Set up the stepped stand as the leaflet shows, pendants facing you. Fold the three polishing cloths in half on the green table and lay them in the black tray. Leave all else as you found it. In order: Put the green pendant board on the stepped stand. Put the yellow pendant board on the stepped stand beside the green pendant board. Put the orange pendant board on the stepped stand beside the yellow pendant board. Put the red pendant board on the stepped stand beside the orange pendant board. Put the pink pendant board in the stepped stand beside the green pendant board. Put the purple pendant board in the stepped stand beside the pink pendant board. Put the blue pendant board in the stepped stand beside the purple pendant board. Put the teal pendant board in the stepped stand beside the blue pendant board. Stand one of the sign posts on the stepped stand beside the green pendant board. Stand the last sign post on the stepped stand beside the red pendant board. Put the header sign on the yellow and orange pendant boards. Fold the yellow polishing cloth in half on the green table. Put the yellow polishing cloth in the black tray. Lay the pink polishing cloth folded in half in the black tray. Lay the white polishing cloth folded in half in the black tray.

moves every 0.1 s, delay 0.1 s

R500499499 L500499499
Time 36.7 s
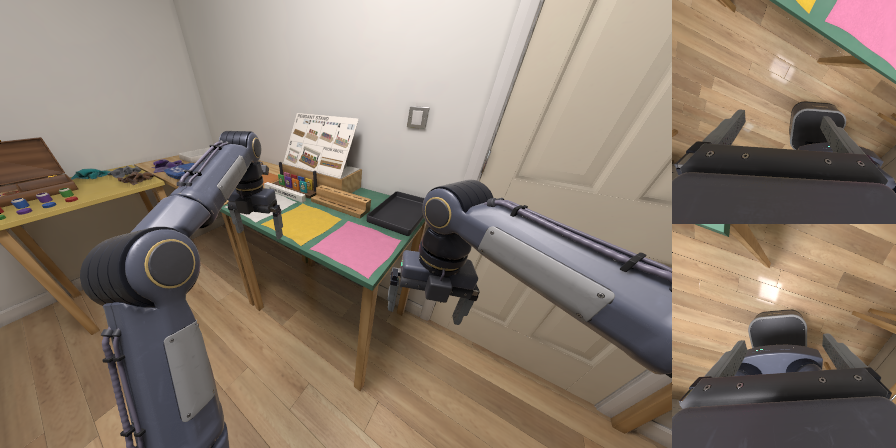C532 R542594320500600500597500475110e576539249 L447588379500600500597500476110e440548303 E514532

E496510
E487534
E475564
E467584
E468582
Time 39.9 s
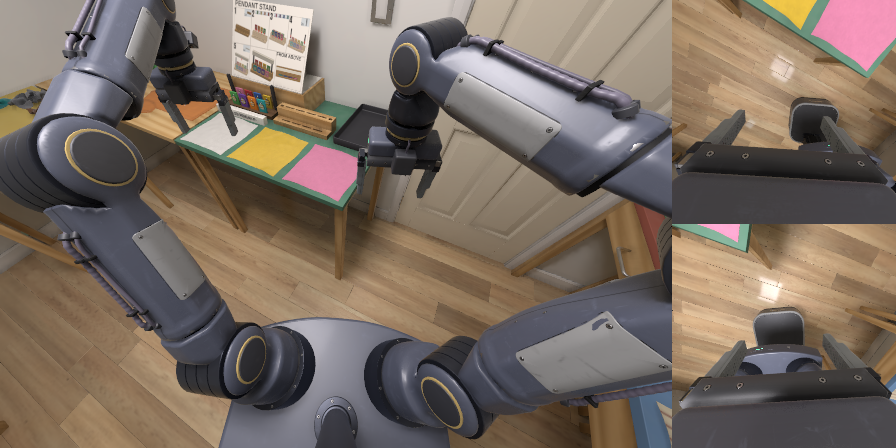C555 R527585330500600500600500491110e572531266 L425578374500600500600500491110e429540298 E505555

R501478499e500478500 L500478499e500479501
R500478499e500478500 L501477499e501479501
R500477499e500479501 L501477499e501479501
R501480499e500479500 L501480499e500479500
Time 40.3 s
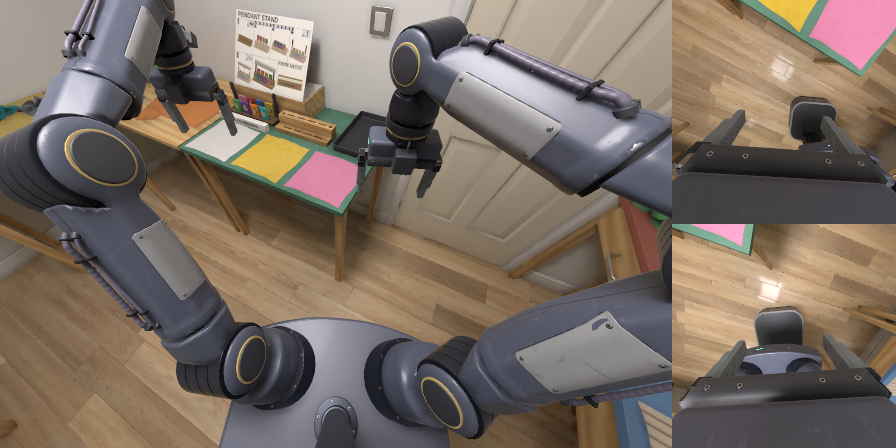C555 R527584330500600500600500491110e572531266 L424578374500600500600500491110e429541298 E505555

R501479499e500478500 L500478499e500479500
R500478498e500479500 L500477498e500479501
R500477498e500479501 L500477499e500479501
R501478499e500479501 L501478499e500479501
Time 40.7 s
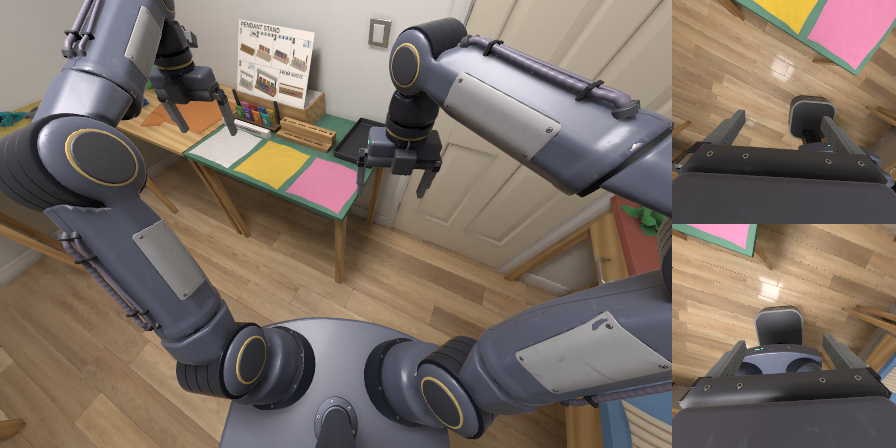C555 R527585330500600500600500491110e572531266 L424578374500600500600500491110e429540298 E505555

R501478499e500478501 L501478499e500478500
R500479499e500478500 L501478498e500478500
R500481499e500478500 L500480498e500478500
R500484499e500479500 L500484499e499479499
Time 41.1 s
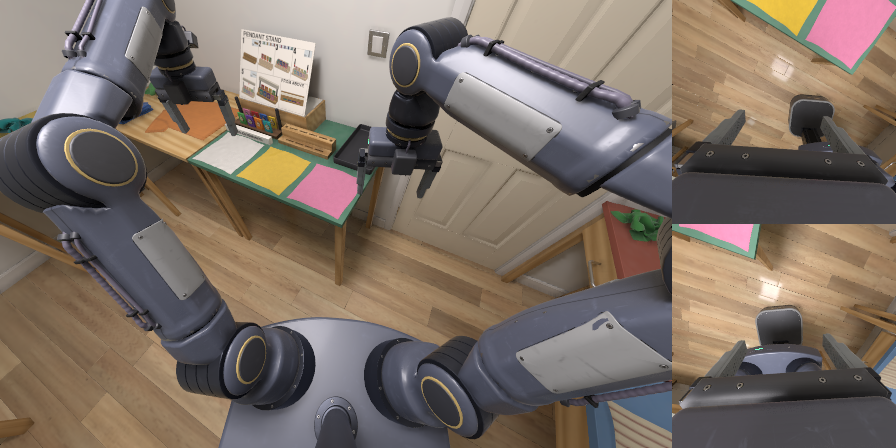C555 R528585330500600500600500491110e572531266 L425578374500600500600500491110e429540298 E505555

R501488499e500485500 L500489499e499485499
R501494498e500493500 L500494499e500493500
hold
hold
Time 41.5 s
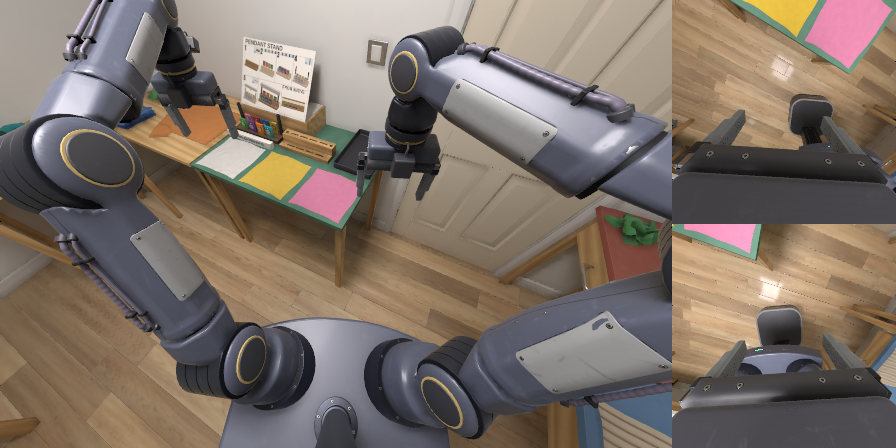C555 R528587330500600500600500491110e572531265 L424580374500600500600500491110e429540298 E505555

hold
B501502499
B502506497
B504513495
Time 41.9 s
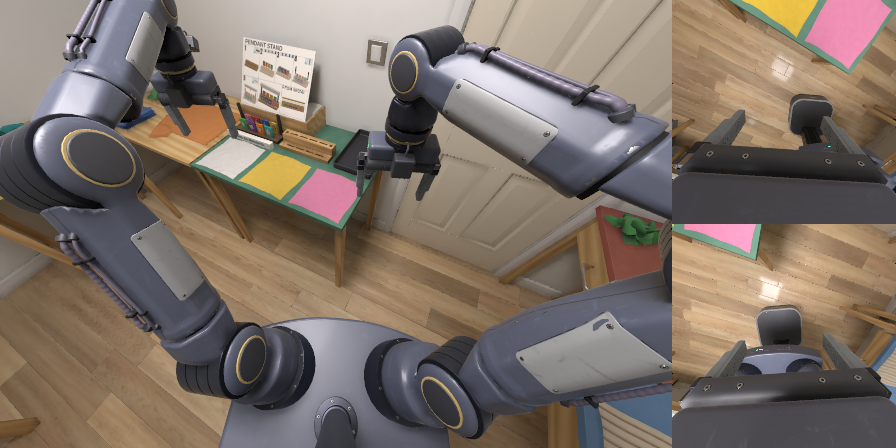C555 R527586330500600500600500491110e572531265 L424580374500600500600500491110e429540298 E505555

B507521492
B510529489
B513535486
B515542483
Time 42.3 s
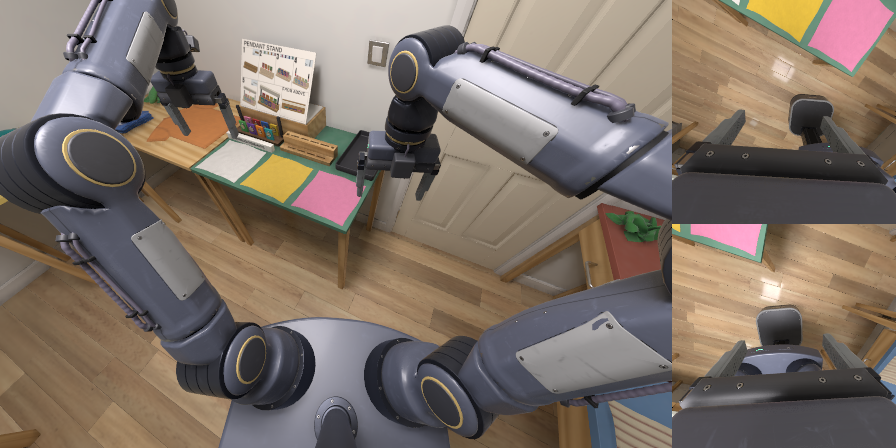C555 R527586330500600500600500491110e573531265 L424580374500600500600500491110e430540297 E505555

B517547481
R499499499 B518552479
B520557477
B522561476
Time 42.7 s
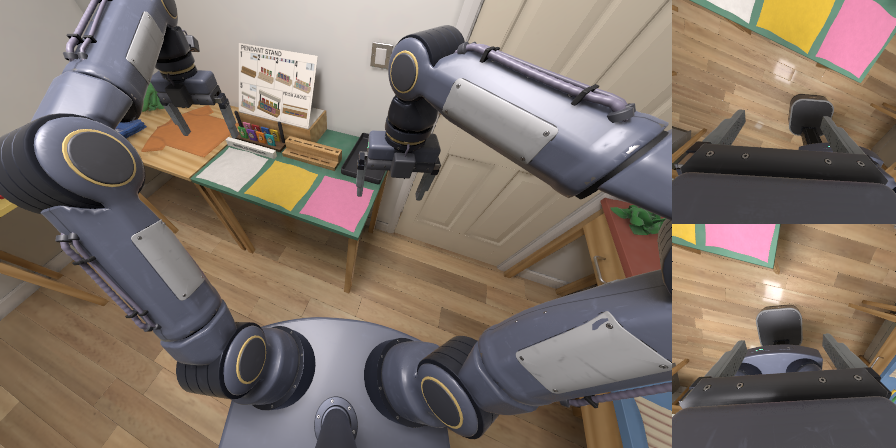C555 R527586330500600500600500491110e574531265 L424580374500600500600500491110e431540296 E505555

B524565474
B524566473
B525569472
L500499498 B526570472
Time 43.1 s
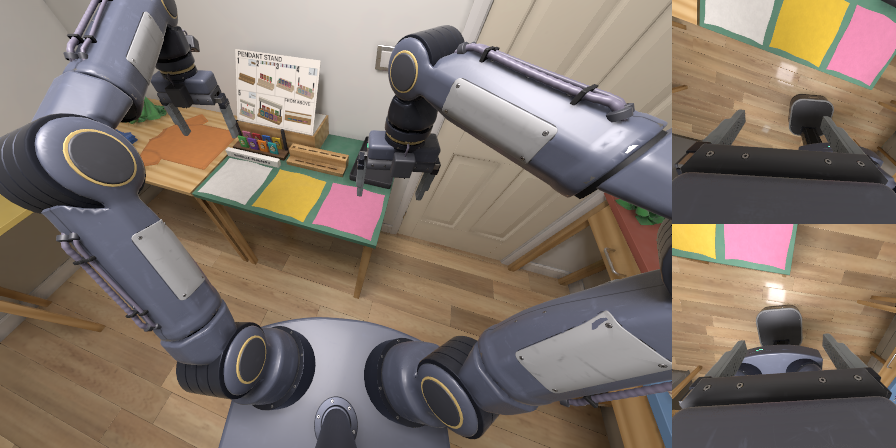C555 R527586330500600500600500491110e575531265 L424580374500600500600500491110e432540296 E505555

B526570472
B525569472
B525568472
B524566473
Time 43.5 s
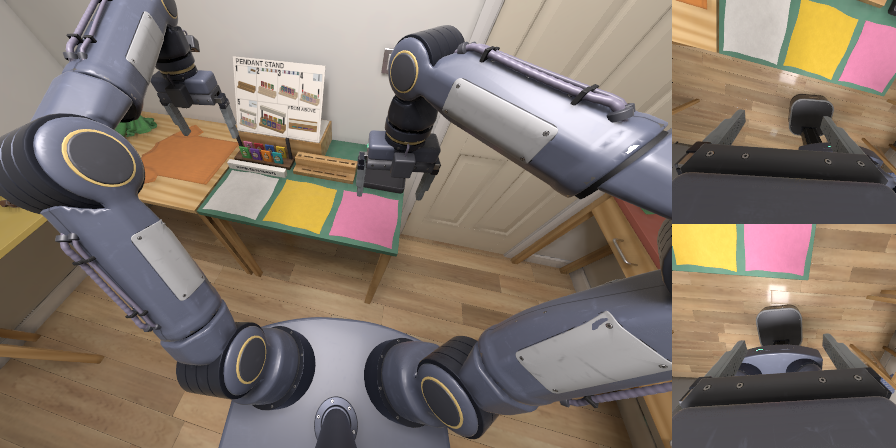C555 R528586330500600500600500491110e572531266 L424580374500600500600500491110e429540298 E505555

B523565474
B521560476
B521557478
B518550480
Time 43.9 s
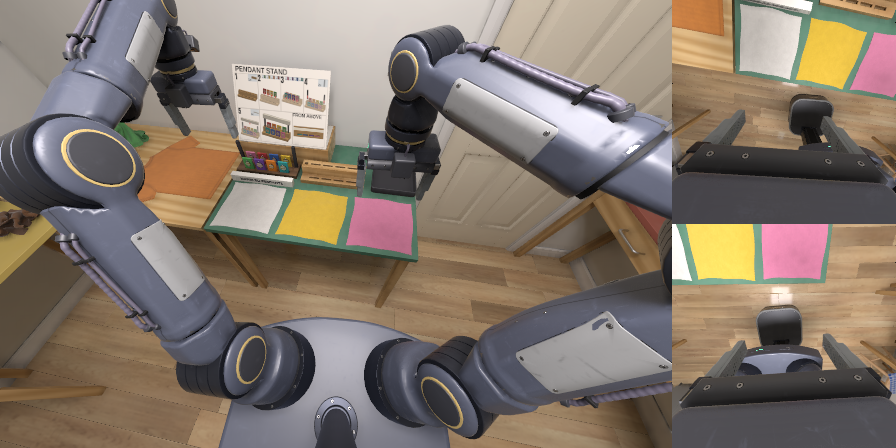C555 R528586330500600500600500491110e572531266 L424580374500600500600500491110e429540298 E505555

B516545482
B514539484
B512533487
B509525490
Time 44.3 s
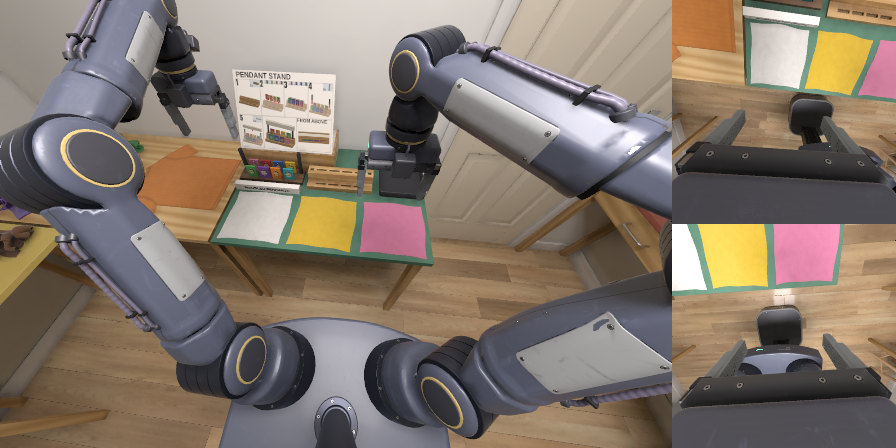C555 R528586330500600500600500491110e574531265 L425580373500600500600500491110e431540296 E505555

B506518493
B504512495
hold
hold
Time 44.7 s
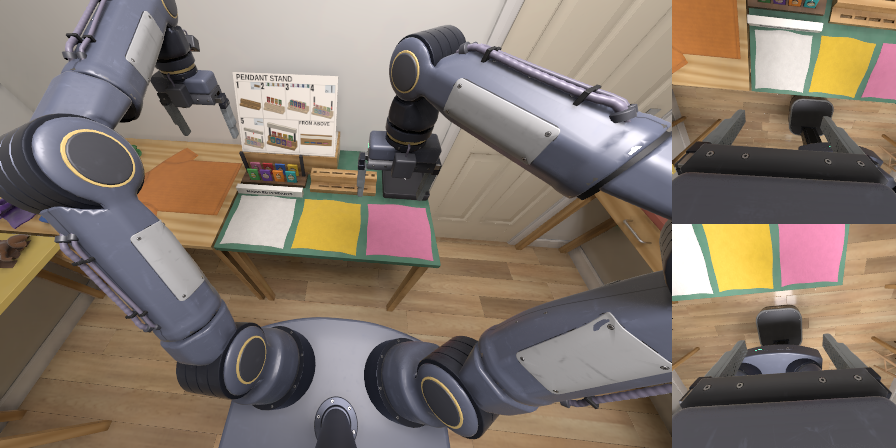C555 R528586330500600500600500491110e573531265 L425580373500600500600500491110e430540297 E505555

hold
hold
hold
hold
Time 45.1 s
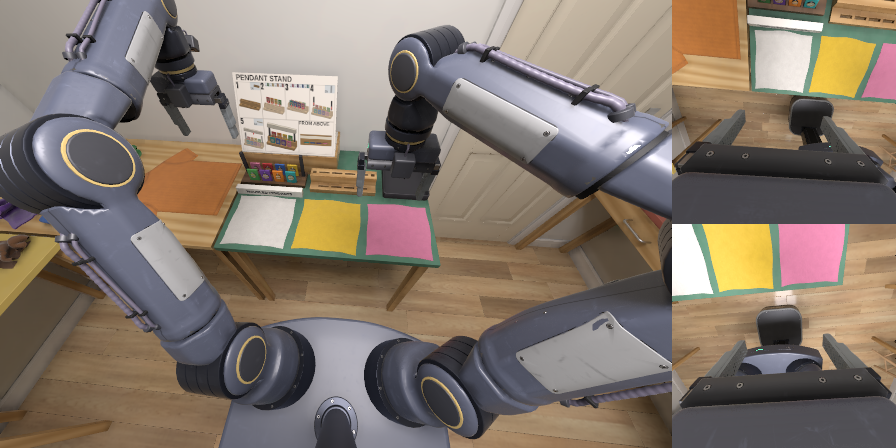C555 R527586330500600500600500491110e572531265 L424580374500600500600500491110e429540298 E505555

hold
hold
B504500500
B515500500
B530500500
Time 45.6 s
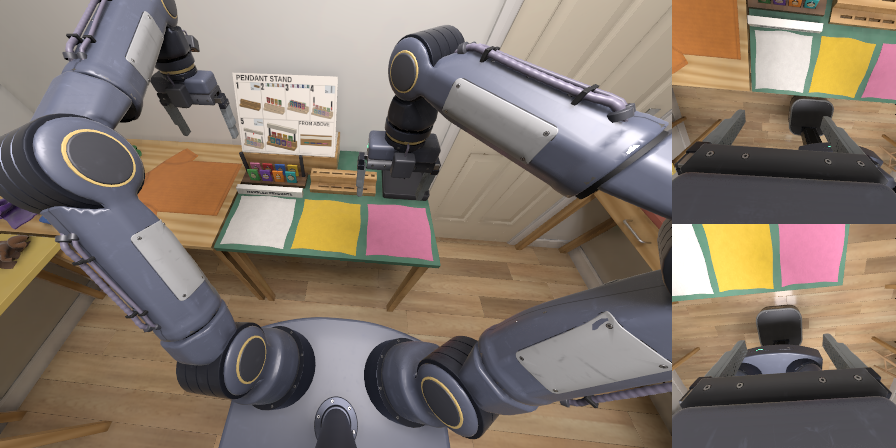C555 R528586330500600500600500491110e572531266 L424580374500600500600500491110e429540298 E505555

B544500500
B554500500
B560500500
B561500500
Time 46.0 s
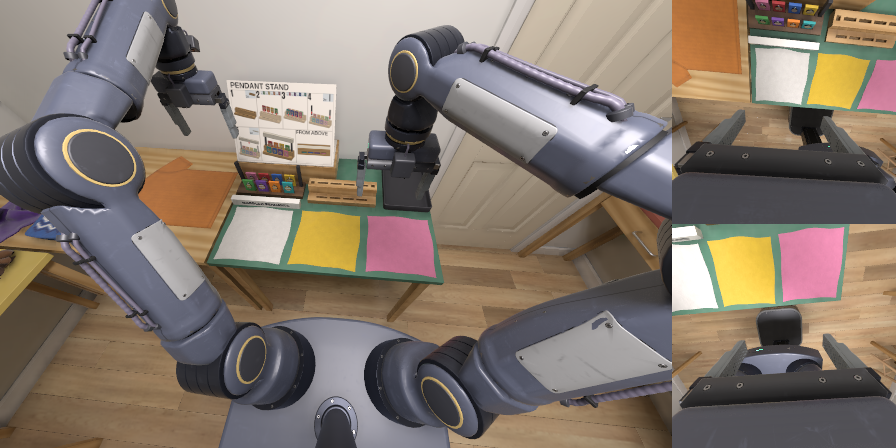C555 R528586330500600500600500491110e572531263 L424580374500600500600500491110e429540295 E505555

B558500500
B550500500
B539500500
B525500500
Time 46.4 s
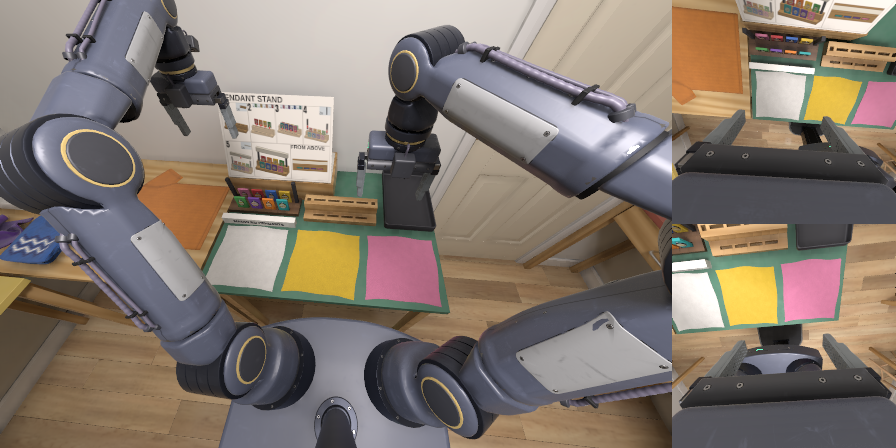C555 R527587329500600499600500491110e572531262 L424580373500600499600500491110e429540294 E505555

B511500500
hold
hold
hold
